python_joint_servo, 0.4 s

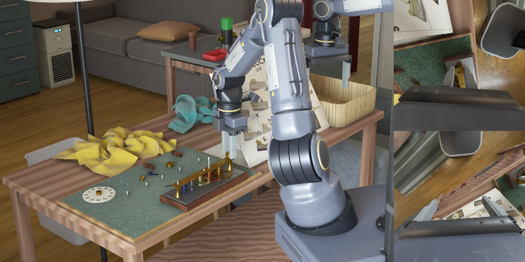R joints -34 26 -5 87 -16 77 35, 443 -42 1048, 0 0 -100, 0 100 0, 110. L joints -38 36 -51 106 8 47 92, 450 243 885, 0 1 -100, -97 -24 0, 23. Torso joints 471. Base. Camera -1151 777 1632, 89 -25 -37, -28 -96 -4
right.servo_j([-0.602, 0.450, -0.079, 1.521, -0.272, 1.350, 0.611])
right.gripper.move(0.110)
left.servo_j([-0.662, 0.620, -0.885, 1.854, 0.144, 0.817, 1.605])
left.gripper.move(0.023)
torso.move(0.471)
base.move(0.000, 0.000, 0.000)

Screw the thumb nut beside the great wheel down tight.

right.servo_j([-0.602, 0.451, -0.079, 1.520, -0.272, 1.351, 0.611])
left.servo_j([-0.603, 0.587, -0.799, 1.850, 0.065, 0.813, 1.358])
left.gripper.move(0.000)
